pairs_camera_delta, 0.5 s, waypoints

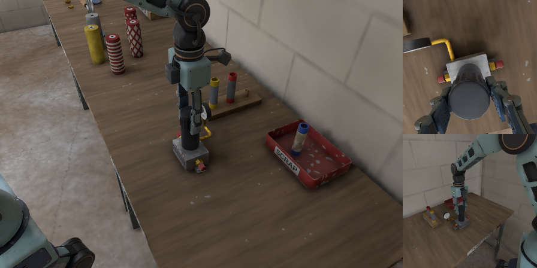R -30 -38 796, -2 73 69, 48 61 -63, 53. Base. Camera 662, 2 -73 -68

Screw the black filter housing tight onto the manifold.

position x=+0 y=+0 z=+0 rotation rx=+0.1 ry=-4.9 rz=-4.6 grip=+10 | base forward=+0 left=+0 turn_left=+0.0
